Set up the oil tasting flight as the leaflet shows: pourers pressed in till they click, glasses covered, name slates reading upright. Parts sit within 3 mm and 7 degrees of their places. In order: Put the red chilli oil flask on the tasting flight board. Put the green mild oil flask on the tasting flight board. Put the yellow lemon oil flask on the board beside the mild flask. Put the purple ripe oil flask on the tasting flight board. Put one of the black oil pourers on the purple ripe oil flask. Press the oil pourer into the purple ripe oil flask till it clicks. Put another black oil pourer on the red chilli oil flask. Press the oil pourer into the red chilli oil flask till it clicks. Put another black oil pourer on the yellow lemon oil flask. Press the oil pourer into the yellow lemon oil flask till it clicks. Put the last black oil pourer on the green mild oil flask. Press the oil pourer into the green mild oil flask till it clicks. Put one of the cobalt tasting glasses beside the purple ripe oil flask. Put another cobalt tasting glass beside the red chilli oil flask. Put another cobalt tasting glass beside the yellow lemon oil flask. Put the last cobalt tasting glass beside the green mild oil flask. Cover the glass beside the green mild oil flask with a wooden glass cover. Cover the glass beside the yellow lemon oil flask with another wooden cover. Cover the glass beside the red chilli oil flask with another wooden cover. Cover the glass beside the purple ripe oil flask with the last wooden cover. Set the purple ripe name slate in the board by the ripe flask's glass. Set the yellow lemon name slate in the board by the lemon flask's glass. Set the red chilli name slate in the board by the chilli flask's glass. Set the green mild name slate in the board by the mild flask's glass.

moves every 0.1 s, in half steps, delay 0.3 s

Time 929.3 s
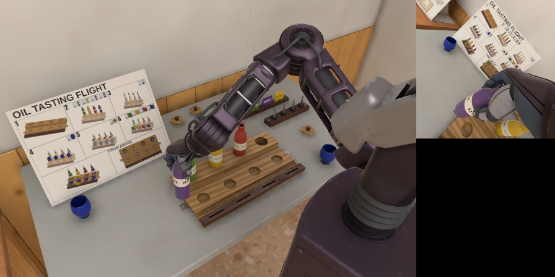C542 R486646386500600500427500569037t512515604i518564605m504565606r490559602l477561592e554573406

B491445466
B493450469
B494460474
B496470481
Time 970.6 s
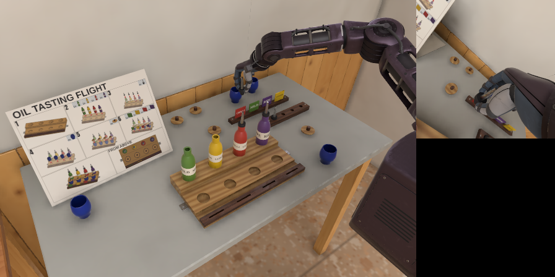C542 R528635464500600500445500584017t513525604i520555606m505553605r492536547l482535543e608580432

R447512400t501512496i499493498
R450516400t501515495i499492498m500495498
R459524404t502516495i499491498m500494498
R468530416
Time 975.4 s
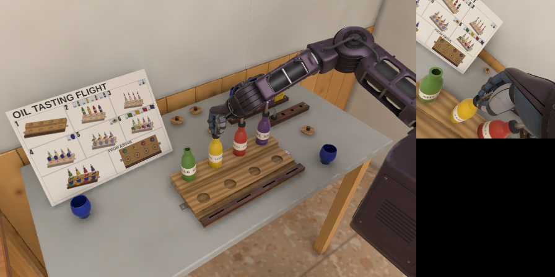C542 R507648424491600500445495584005t513530604i520548605m505548604r492534555l482532550e586582421

R498498499t500507498i499496499m500497500r500500498
R498490499t500504498i499497499m500499500r500500498l500500498
R500488497t500503499i499498499m500501500r500500498l500500498
R502496497t500501500i500499500r500501498
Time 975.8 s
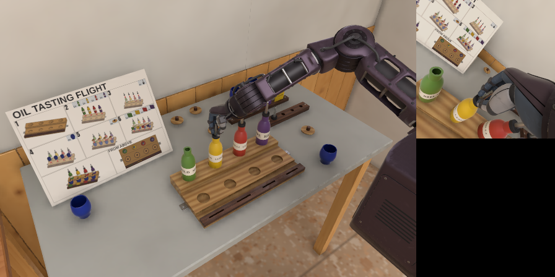C542 R507648424492600500445496584003t513531604i520548605m505546604r492534552l482533547e586581421

R502504497t500501500r500501500
Rl500500501
Rt500501500r500500502
Rt500499500m500500501l500500502
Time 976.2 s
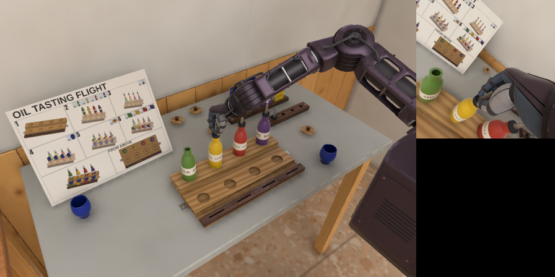C542 R507647424492600499445496584004t513531604i520548605m505547604r492534550l482533545e586580421

Rr500500502
Ri499500500r500500501
Rt500501500i500501500m500500499r500500499
R500498497t500499500m500501499r500500499l500500499
R500490497t500497500i500503500m500504499
R500478497t500495500i500505500m500506500
R501464498t500489500i500512500m500511501r500500502l500500501
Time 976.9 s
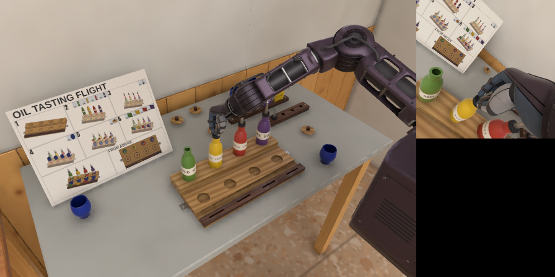C542 R507648424492600499445496584005t513530604i520548605m505547605r492534552l482533547e586581421

R503450500m500510501l501499502
R510430510l501499502e524460495
R524420525r500500502l500500501
R544430545501500498500l500500501
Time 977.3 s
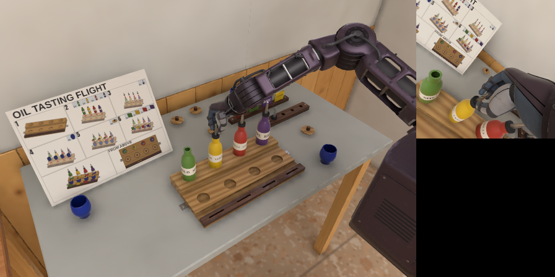C542 R507644424492600499445496584017t513525604i520554605m505554604r492534552l482533547e587579420

R560454563l500500501
R570478577500500497500r500500501l500500501
R572496581500500497500l500500501e573502532
R573508580e571506528
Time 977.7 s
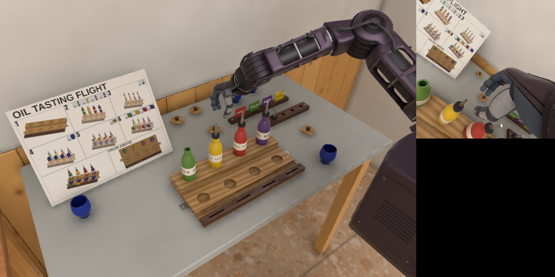C542 R512630429492600500445496584030t513518604i520561605m505560605r492534554l482533549e594572421

R571516576502500497500
R571524576501500496500
R569528574
R568534576500502497500
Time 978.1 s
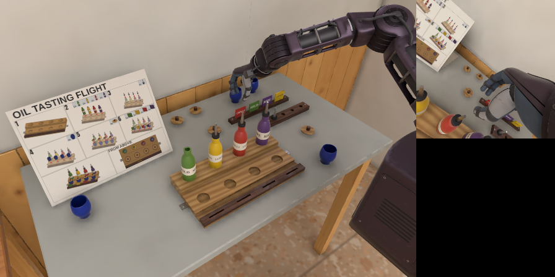C542 R527628446494600500445497584030t513518604i520561605m505561605r492534555l482532550e609572428

R568540573e551526516
R564546571501500496500
R563550570
R561554566
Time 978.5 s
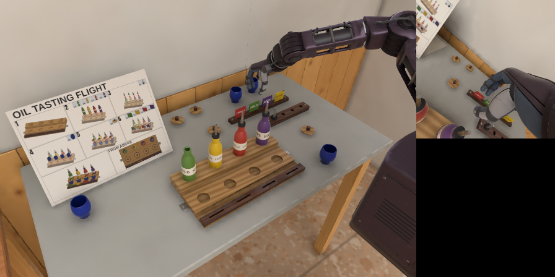C542 R541633462496600500445498584030t513518604i520561605m505561605r492534555l482532550e623578433

R559560564501500498500
R557570560
R549576554502500497500e513544510
R539578542e504540508
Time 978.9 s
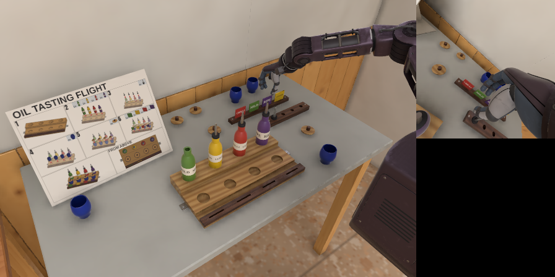C542 R554644476498600499445499584030t513518604i520561605m505561605r492534555l482532550e631584436

R527576528501500498500e502546507
R516566515e502552507
R506548505
R501524498
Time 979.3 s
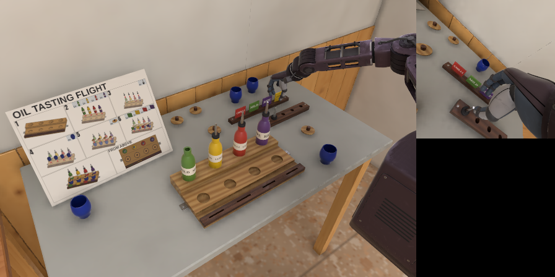C542 R565659488499600500445500583030t513518604i520561605m505561605r492534555l482532550e635593438

hold
R500500497
hold
hold
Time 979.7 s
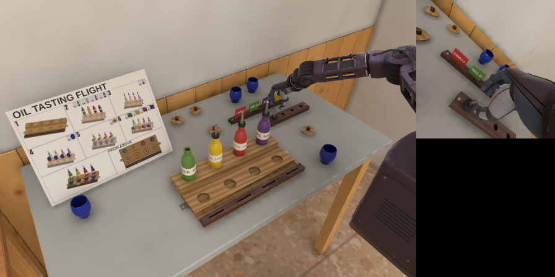C542 R567670490500600500445500584030t513518604i520561605m505561605r492534555l482532550e635601439

R498518499
R498538499
R498550499
R498550499
